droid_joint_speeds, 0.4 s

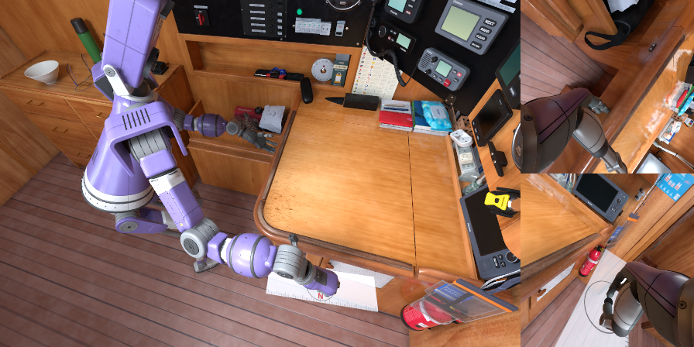R joints 28 40 49 80 30 -73 -6, 359 -679 119, 0 0 -100, 76 -65 0, 4, tips 16 33 106, 18 60 108, 7 45 63, -10 43 56. L joints 44 19 -39 84 53 -22 128, 571 -22 78, 53 -83 19, -37 -2 93, 96, tips 15 12 123, 24 -95 127, 4 -106 125, -13 -107 121. Torso joints 409. Camera 140 -800 958, 24 57 -78, 88 -46 -6

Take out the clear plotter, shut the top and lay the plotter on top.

[0.06, -0.05, -0.12, 0.09, -0.09, -0.04, 0.12, 1.00, 0.000, 0.000, 0.000, 0.000, 0.000, 0.000, 0.000, 0.000, 0.000, 0.000, 0.000, 0.000, -0.05, 0.04, 0.02, 0.07, -0.01, 0.00, 0.01, 0.00, 0.000, 0.000, 0.000, 0.000, -0.009, -0.004, 0.000, 0.000, 0.000, 0.000, 0.000, 0.000, 0.000]
